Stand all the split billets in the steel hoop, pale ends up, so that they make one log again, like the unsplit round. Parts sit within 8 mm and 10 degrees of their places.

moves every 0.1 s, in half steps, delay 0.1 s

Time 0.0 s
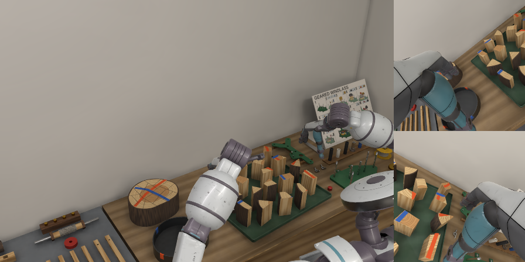C531 R633785683500600500460500591119t521486652i530630654m506630655e748780653 L526762581500600499541499409119t521514652i530370654m506370654e489772475

hold
R500496500 L500496500
R500486500e496496501 L500486498e496500511
R500474498e494488499 L500474498e497490516
R500462498e494474497 L500464498e497480516
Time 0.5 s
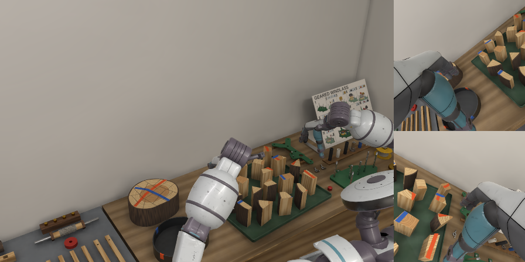C531 R633783683500600500460500591119t521486652i530630654m506630655e747780653 L526760581500600500541500409119t521514652i530370654m506370654e489772476

R500454498e494466497 L500454498e497472516
R500444498502500500500e492460497 L502446498e498468524
R500446500e494460497 L502448500e496470522
R500452502e497460495 L500454502e499470516
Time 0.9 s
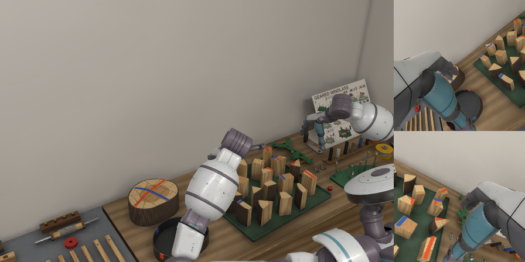C531 R633773682500600501460499591119t521486652i530630654m506630655e746773652 L526750581500600500541500409119t521514652i530370654m506370654e488766479

R500464502e499466496 L500464502e499474508
R500464500e499466496 L500462500502500502500e500472510
R500456498e499460496 L500454500e500468512
R500454498e499460496 L500454498500500500500e500468512
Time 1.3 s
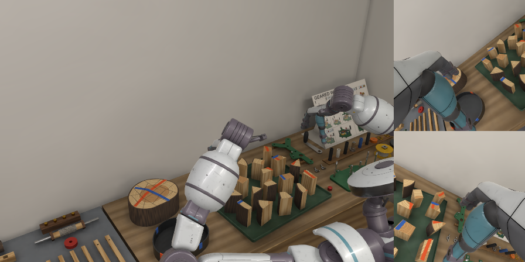C531 R633764683500600500460500591119t521486652i530630654m506630655e745765651 L526741581499600500541501409119t521514652i530370654m506370654e488760482

R500456500e499460496 L500458498e500468512
R500456502e499458496 L500458500e500464510
R500452502e499454494 L500452502e500462510
R500452500e499454494 L500450500e502462513
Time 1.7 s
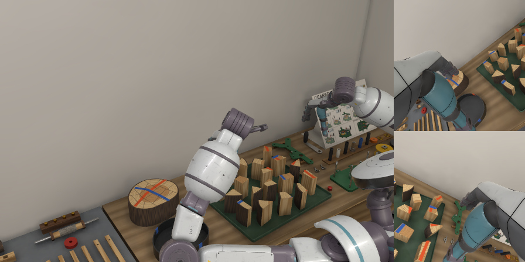C531 R633754682500600500460500591119t521486652i530630654m506630655e745756650 L526732581500600500541500409119t521514652i530370654m506370654e488753485

R500452498e501454494 L500452500e502462511
R500458498e501458494 L500460500e502468511
R500462500e501462494 L500462500e503470509
R500460502e501458492 L500460502e503468509
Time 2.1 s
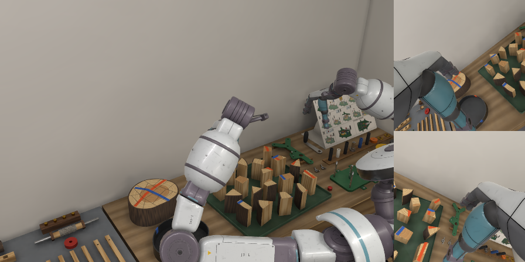C531 R633745682500600501460500591119t521486652i530630654m506630655e744747649 L526722581500600500541500409119t521514652i530370654m506370654e488746487

R500464502e504456491 L500462502e503466505
R500474502e506460491 L500472502e504470501
R500488502498500500500e503478494 L500486502e503488505
R500500502 L498498502498500500500e500502510
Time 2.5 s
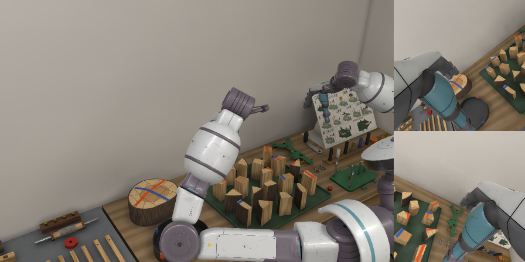C531 R633738683500600500460500591119t521486652i530630654m506630655e745738648 L526715581500600500541500409119t521514652i530370654m506370654e489739488

Le500504510
L500500502
hold
hold
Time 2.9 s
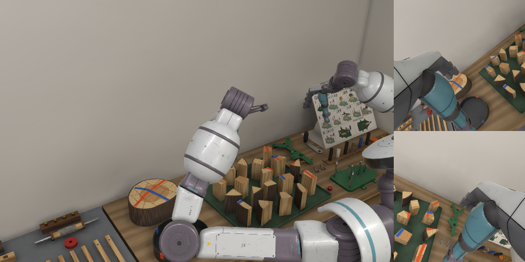C531 R633739683500600500460500591119t521486652i530630654m506630655e745738647 L526716582500600499541499409119t521514652i530370654m506370654e489739489

hold
B501503501
B502507502
B504512503
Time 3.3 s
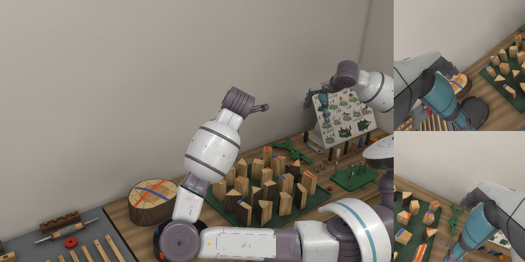C531 R632739683500600500459500591119t521486652i530630654m506630655e744737647 L526715581500600499541499409119t521514652i530370654m506370654e489739489

B506517505
B507522506
B508526508
B509529508
